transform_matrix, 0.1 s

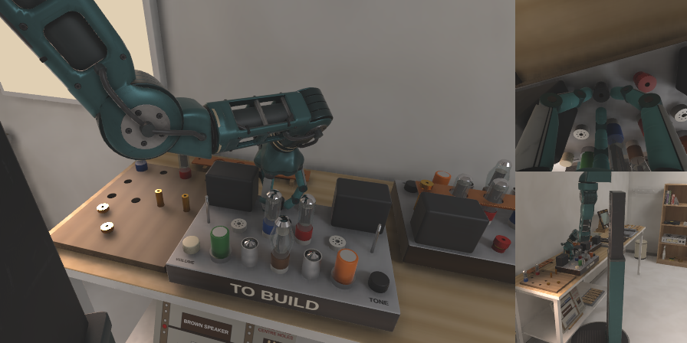R 269 -365 86, 0 0 -100, -94 -33 0, 31, tips 0 -24 153, 22 12 153, -20 12 152. Base. Camera -251 -203 497, 83 -19 -52, -21 -98 2
matrix: 0.328 -0.945 0.001 0.269 -0.945 -0.328 -0.001 -0.365 0.002 -0.001 -1.000 0.086; gripper: 0.031; thumb: 0.000 -0.024 0.153; index: 0.022 0.012 0.153; middle: -0.020 0.012 0.152
base: 0.000 0.000 0.000

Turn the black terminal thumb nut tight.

matrix: 0.330 -0.944 0.001 0.265 -0.944 -0.330 -0.004 -0.375 0.004 0.000 -1.000 0.087; gripper: 0.030; index: 0.020 0.011 0.152; middle: -0.020 0.012 0.153
